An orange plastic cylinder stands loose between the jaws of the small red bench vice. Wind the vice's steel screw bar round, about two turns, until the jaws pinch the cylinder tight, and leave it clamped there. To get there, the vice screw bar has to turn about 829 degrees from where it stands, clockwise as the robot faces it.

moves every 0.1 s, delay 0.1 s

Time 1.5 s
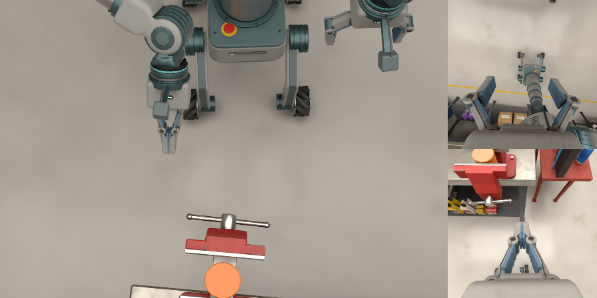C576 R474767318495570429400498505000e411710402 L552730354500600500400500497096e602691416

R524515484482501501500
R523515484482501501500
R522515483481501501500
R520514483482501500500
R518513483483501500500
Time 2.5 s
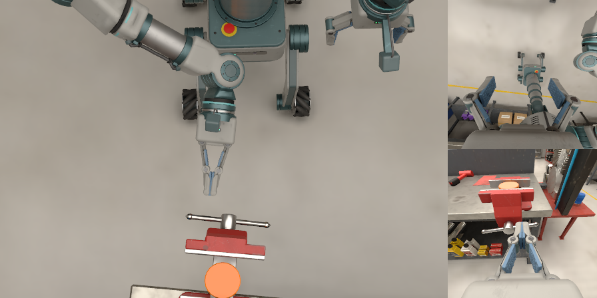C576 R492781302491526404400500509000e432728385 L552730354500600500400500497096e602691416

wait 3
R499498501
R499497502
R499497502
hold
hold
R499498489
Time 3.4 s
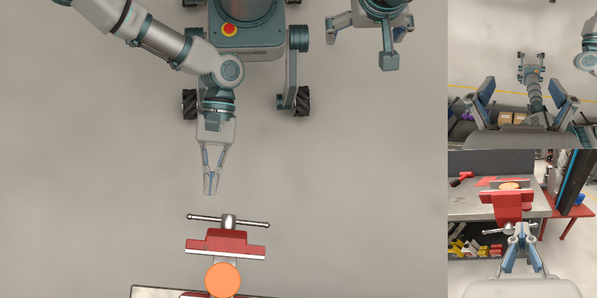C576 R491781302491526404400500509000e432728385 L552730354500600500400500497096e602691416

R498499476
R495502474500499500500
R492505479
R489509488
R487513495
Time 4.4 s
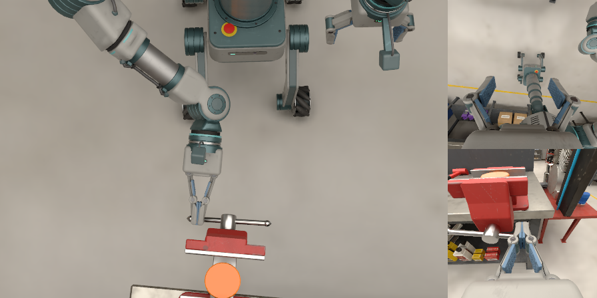C576 R486793289492525403400500508000e435737383 L552730354500600500400500497096e602691416

R525532501
R534520501
R539511501
R541498500
R542488499
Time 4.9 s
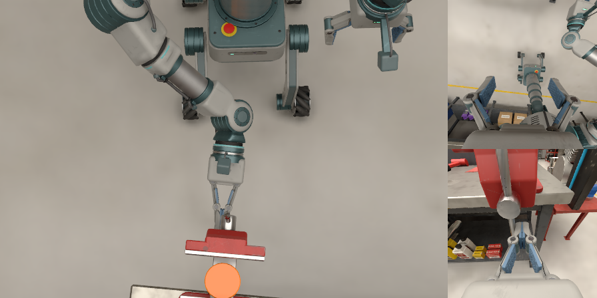C576 R498807288491525404400500510000e451746380 L552730354500600500400500497096e602691416

R539477499
R531467500
R519460500
R507457500
R495456501
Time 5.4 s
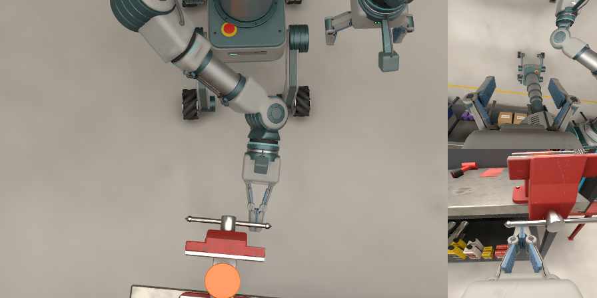C576 R514797287491527404400500509000e461742380 L552730354500600500400500497096e602691416

R484458501
R473467502
R464476502
R459487501
R457498501
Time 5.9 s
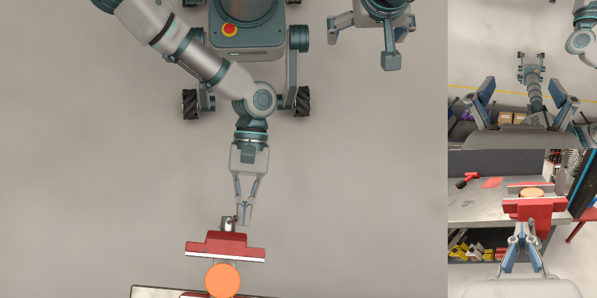C576 R505780288493526404400500508000e450729382 L553730354500600500400500497096e602691416

R457509501
R462519501
R471530502
R480536501
R493539501e507525494
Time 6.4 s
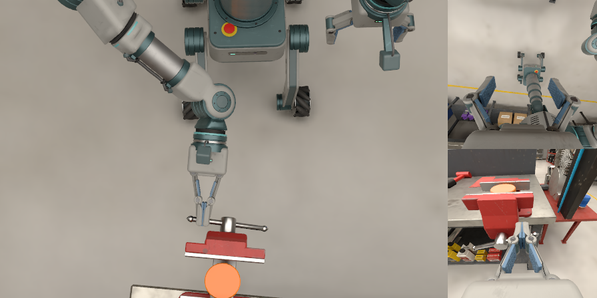C576 R487786288493525404400500508000e436731384 L552730354500600500400500497096e602691416

R504539502e520524492
R516537502e527525492
R526532501
R535521500
R540509500
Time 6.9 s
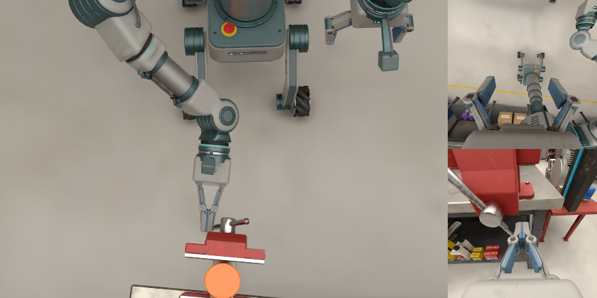C576 R491805287491525404400500509000e444743380 L552730354500600500400500497096e602691416

R541497500
R541487500
R538476500
R530467500
R518460500
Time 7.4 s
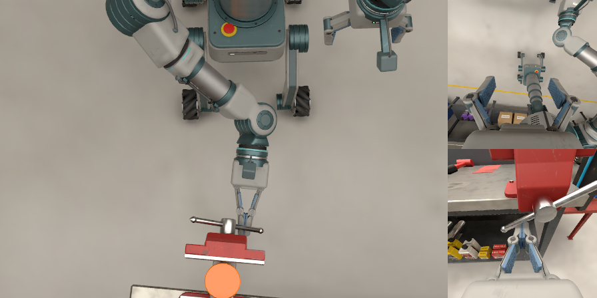C576 R510803286491526404400500509000e460746380 L552730353500600500400500497096e602691416

R506457500
R493457500
R482459501
R471467502
R464477502
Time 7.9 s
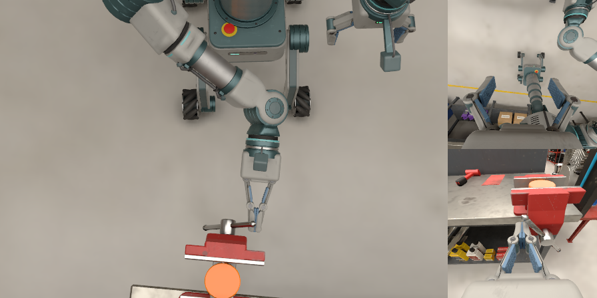C576 R511784286492527404400500508000e457733381 L553730354500600500400500497096e602691416

R459489501
R457499501
R456511501
R461520501
R471526502
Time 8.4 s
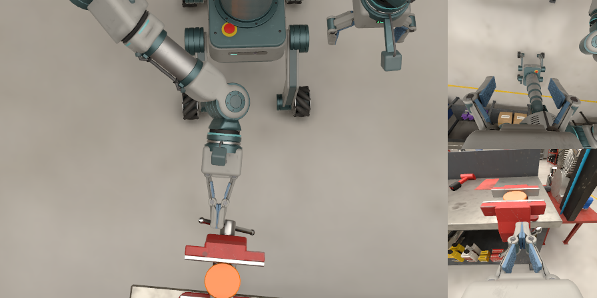C576 R493780286493526404400500507000e440729383 L553730354500600500400500497096e602691416

R482527502e498516497
R490524502
R496518502
R498511502
hold
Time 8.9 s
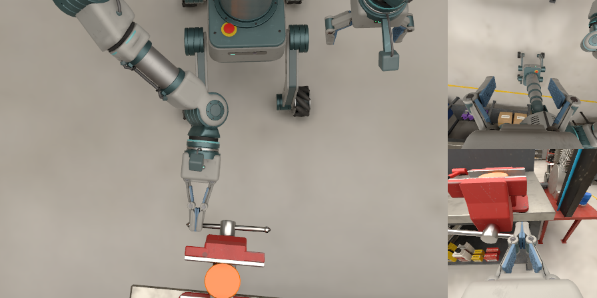C576 R485793286492525404400500508000e436735383 L552730354500600500400500497096e602691416

hold
R499499502
hold
hold
R500500501
R500502501
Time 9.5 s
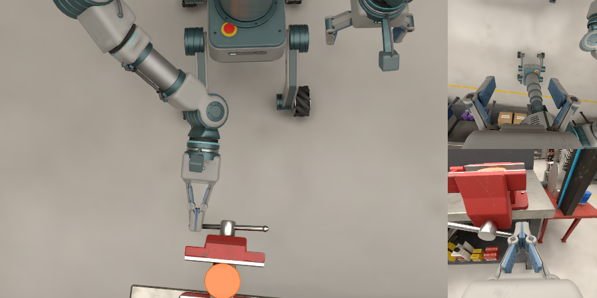C576 R484794287492526404400500508000e436736383 L552730354500600500400500497096e602691416

R500504501
R501505501
R501505501
R501505502
R501506502
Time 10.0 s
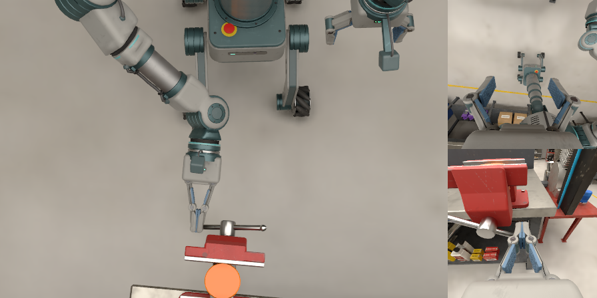C576 R485796286492525404400500509000e437738382 L552730354500600500400500497096e602691416

R502507502
R502507501
R502506501
R503506502e509503498
R503507502
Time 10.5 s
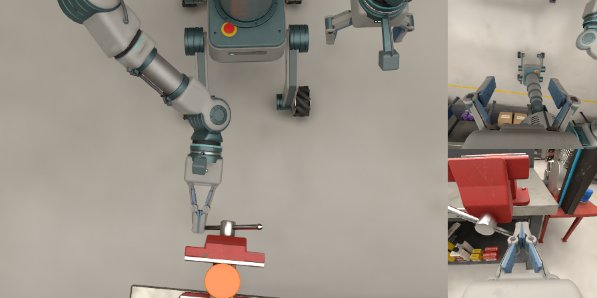C576 R486799286492525404400500509000e438740382 L552730354500600500400500497096e602691416

R504507502
R505508502
R506509502
R506510502
R507511501
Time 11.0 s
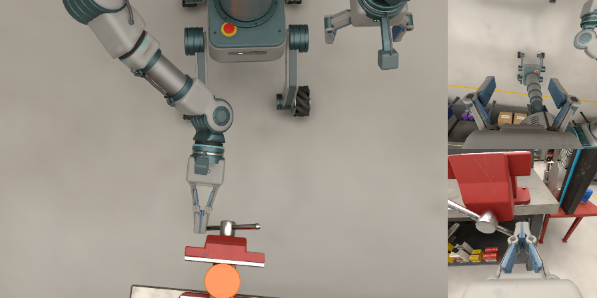C576 R486800286491524403400501510000e440740381 L552730354500600500400500497096e602691416

R508513501
R510514501
R511515501
R512515501
R514516501
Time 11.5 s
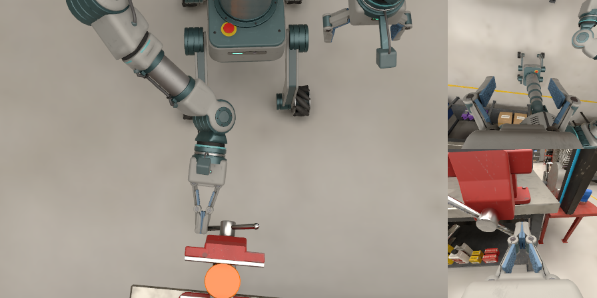C576 R487801286490523403401501510000e442742381 L551730355500600500400500497096e602691416

R516517502
R517517502
R502500499500500500500
L504501498
hold
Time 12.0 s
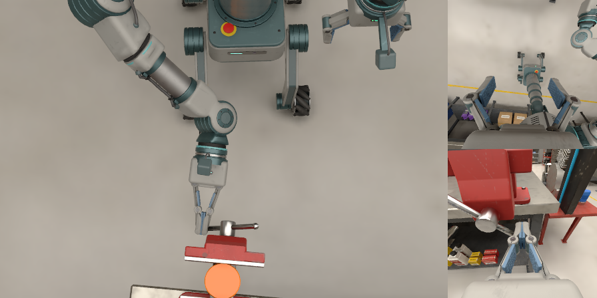C576 R487801286488522403401501512000e443743381 L551730354500600500400500497096e602691416

hold
hold
R506501501
R505500501
R501498502e502497500
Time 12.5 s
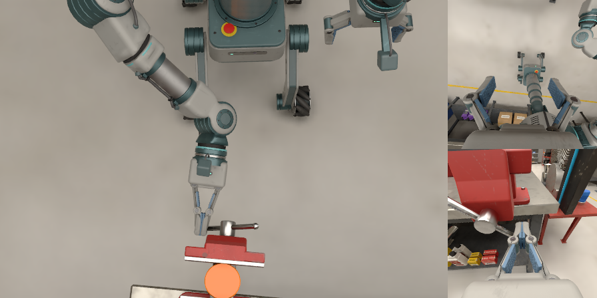C576 R487801285488522403401500512000e443742381 L552730354500600500400500497096e602691416

R498495504e501491501
R497492510
R497489518
R499488527
R501488535500500500540
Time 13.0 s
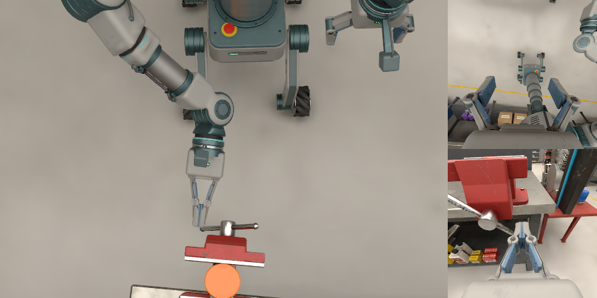C576 R486798291490523403401500511000e440737382 L552730354500600500400500497096e602691416

R502487541500500500540
R503487542500501500540
R503489536500501500540
R502492527500500500540
R501495515500500500540
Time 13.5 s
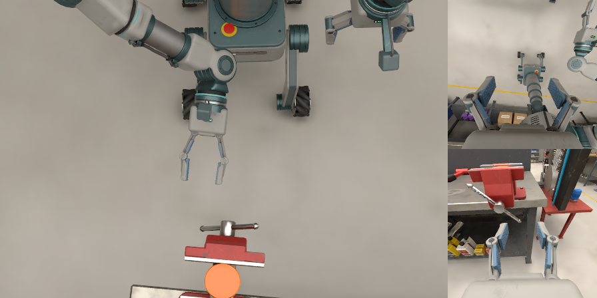C576 R487792311490523403401500510062e434729385 L552730354500600500400500497096e602691416

R500497505500501500527
hold
hold
hold
hold
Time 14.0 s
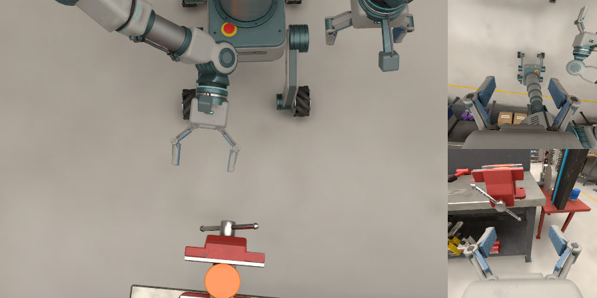C576 R487792313489523403401500511096e434728385 L552730354500600500400500497096e602691416

hold
hold
hold
hold
hold
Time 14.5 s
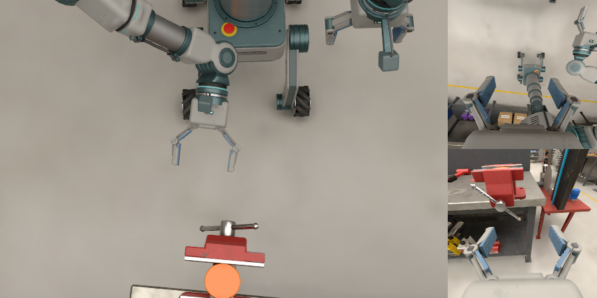C576 R487792313489523403401500511096e434728385 L552730354500600500400500497096e602691416

done
